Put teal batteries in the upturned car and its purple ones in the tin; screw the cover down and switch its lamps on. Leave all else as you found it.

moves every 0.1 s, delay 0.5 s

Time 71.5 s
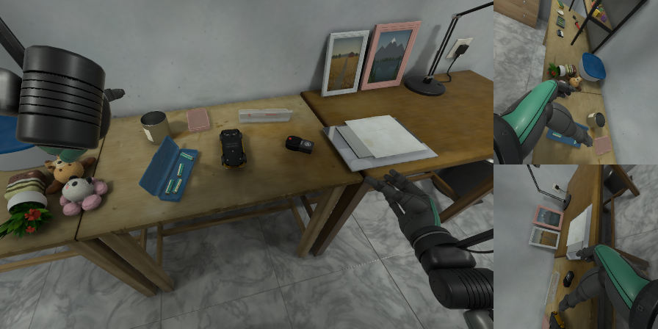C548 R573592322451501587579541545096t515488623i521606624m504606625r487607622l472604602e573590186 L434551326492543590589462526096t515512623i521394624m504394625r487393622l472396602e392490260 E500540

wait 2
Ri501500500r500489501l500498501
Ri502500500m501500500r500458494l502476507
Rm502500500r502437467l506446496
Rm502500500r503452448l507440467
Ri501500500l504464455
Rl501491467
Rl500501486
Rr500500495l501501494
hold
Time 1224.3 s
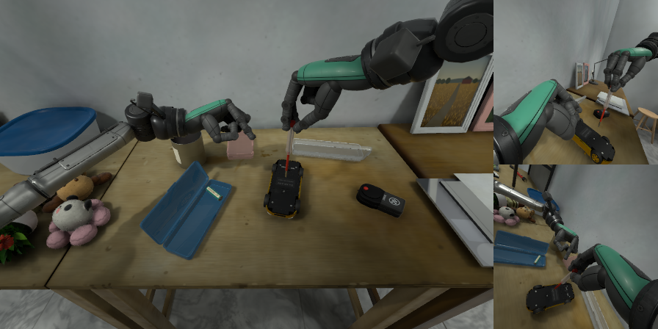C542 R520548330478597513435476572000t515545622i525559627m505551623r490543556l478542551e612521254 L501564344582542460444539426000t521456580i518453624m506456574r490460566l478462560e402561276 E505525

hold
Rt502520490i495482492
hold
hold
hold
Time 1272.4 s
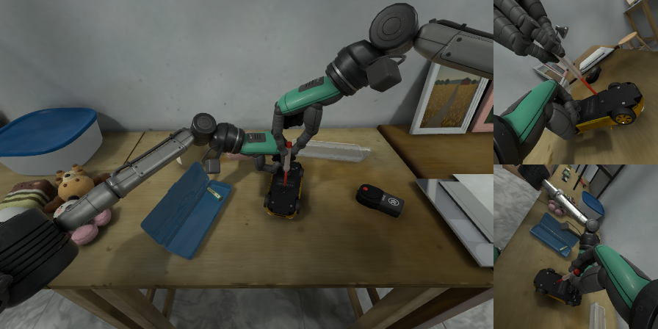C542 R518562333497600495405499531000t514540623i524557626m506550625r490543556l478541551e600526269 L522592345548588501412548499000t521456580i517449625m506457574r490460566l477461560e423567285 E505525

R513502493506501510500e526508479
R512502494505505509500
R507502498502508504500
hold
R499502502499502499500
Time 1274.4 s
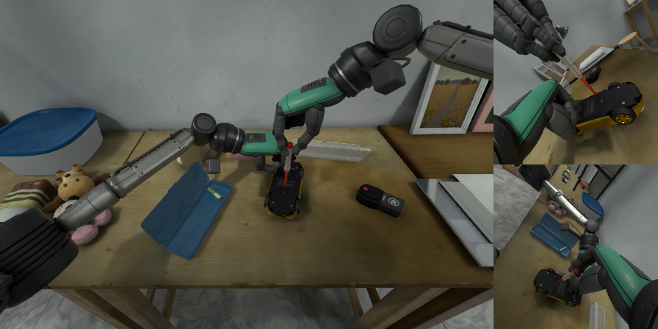C542 R519562332495600497405496531000t514540623i524557626m506550625r490543556l478541551e601527268 L522592345548588501412548499000t521456580i517449625m506457574r490460566l477461560e423567285 E505525

R497502504498492497500
R498502502499495499500
R501502501501500501500
R508502497504503506500t502514494
R514502493506502510500 Li500499500
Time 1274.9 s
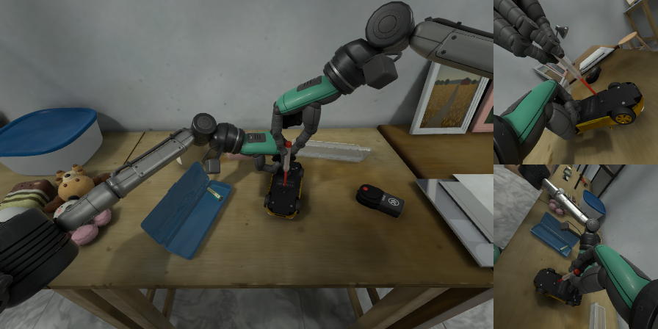C542 R519562333498600494405500530000t514540623i524557626m506550625r490543556l478541551e599526270 L522592345548588501412548499000t521456580i517449625m506457574r490460566l477461560e423567285 E505525

R512502494505499508500e520507484
hold
R500502501500505501500
R500502501499512501500
hold
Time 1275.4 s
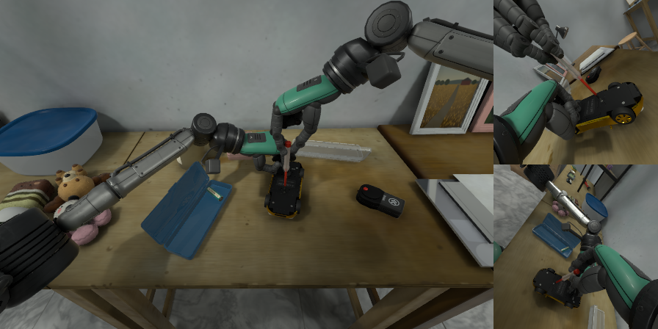C542 R519562333495600496404496527000t513540623i524556626m506550625r490543556l478541551e599527270 L522592345548588501412548499000t521456580i517449625m506457574r490460566l477461560e423567285 E505525

R501502501499503499500
R494502506496500494500
R488502509493499489500
R489502507495500491500
R495502504498501496500
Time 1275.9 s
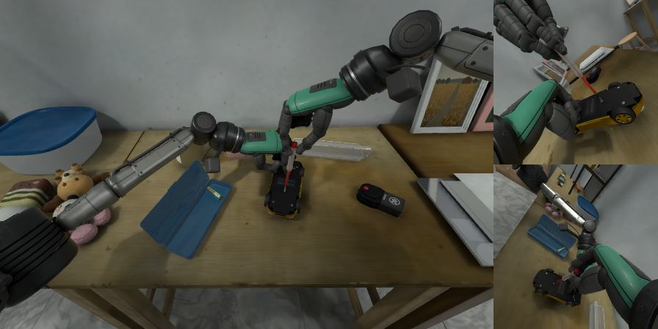C542 R521562332489599500407490534000t513540623i524556625m506550625r490543556l478541551e605528265 L522591345548588501412548499000t521456580i517449625m506457574r490460566l477461560e423566285 E505525

R502502501500498500500
R504502500501495502500
R505502498502495503500t503514495
R505502497502497504500
hold
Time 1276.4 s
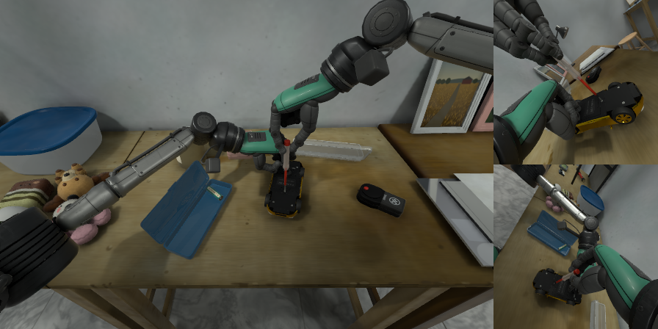C542 R518562333499600494407502535000t513540623i524556625m506550624r490543556l478541551e599525270 L522591345548588501412548499000t521456580i517449625m506457574r490460566l477461560e423566285 E505525

hold
R501502501500500500500
hold
hold
R500502499502500500500
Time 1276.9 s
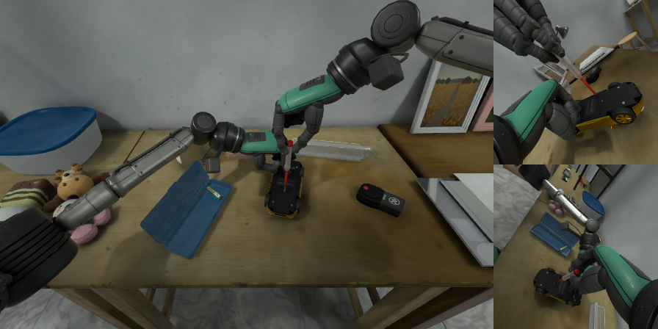C542 R519562333495600496405497530000t513539623i524556625m506550625r490543556l478541551e600526269 L522591345548588501412548499000t521456580i517449625m506457574r490460566l477461560e423566285 E505525

R499502497503499499500
R499502497503496499500e501498499
R499502500501494500500
R500502501500498500500
R501502501500505500500
R501502501500509500500
R501502501500508500500
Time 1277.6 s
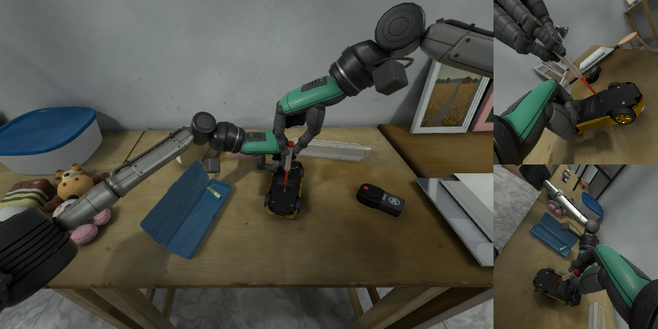C542 R519562332495600499405496530000t513539623i524556625m506550625r490543556l478541551e602527267 L522591345548588501412548499000t521456580i517449625m506457574r490460566l477461560e423566285 E505525

R500502501500502500500
R500502501500496500500
R501502501499495500500
hold
hold
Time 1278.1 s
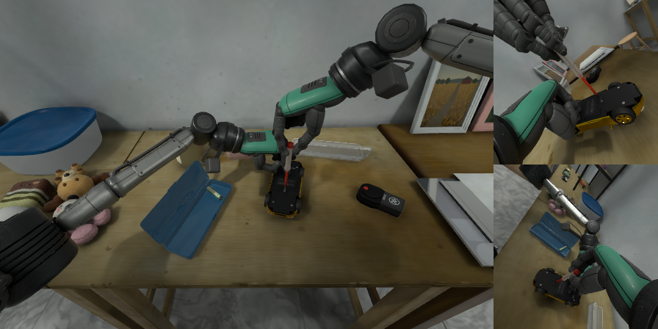C542 R519562332496600500405496532000t513539623i524556625m506550625r490543556l478541551e602526267 L522591345548588501412548499000t521456580i517449625m506457574r490460566l477461560e423566285 E505525

hold
hold
R497502502499500498500
R495502503498501496500
R495502504498505495500
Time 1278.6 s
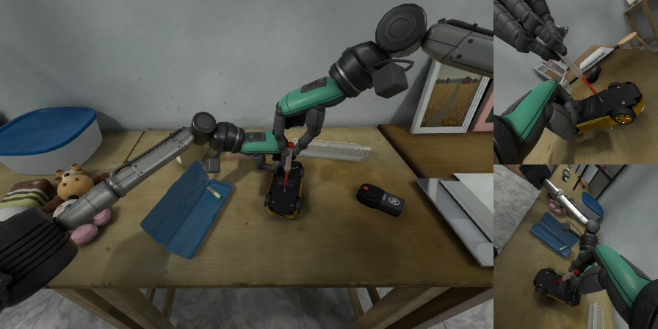C542 R519562332496600500405496531000t513539623i524556625m506550625r490543556l478541551e602526267 L522591345548588501412548499000t521456580i517449625m506457574r490460566l477461560e423566285 E505525

R497502503498508497500e496491502
R499502502499503498500
R501502500500496501500
R507502497503495506500t503511497i497487495m501500500
R513502494506498510500t503512496i497486494
R512502495505502508500t503514495
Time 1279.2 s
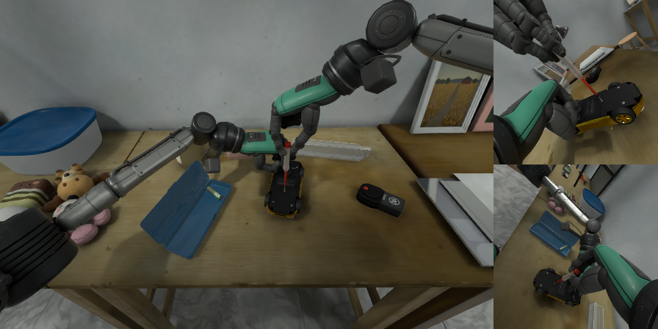C542 R518562332500600498406500533000t513539623i524556625m506550624r490543556l478541551e600525269 L522591345548588501412548499000t521456580i517449625m506457574r490460566l477461560e423566285 E505525

R506502498502503504500
R501502501500496501500
R499502501500489500500
R500502501 Li499499500
R499502502499499499500
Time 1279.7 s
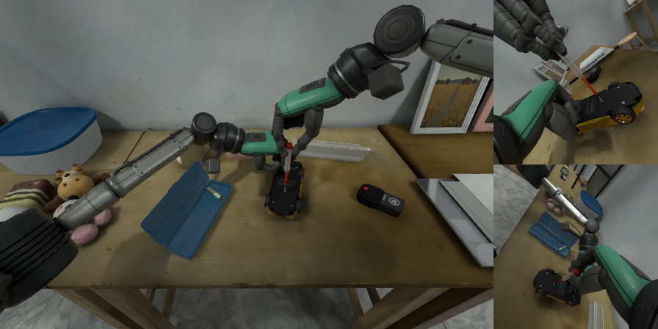C542 R519562331494600501406494533000t514539623i524556626m506550625r490543556l478541551e604526266 L522592345548588501412548499000t521456580i517449625m506457574r490460566l477461560e423567285 E505525

R494502505496503494500
R488502509494502490500
R489502508495498491500
R496502504497497496500
R502502500500500500500e501497499
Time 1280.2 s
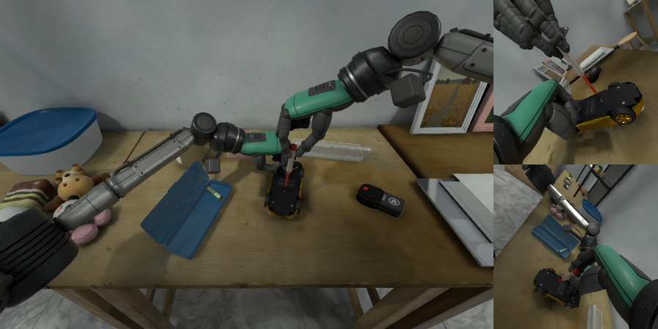C542 R520562330491600503404490526000t514539623i524556625m506550624r490543556l478541551e605528265 L522592345548588501412548499000t521456580i517449625m506457574r490460566l477461560e423567285 E505525

R504502499501504502500
R505502498502505503500
R505502498502503504500
R505502499502501503500
R502502500
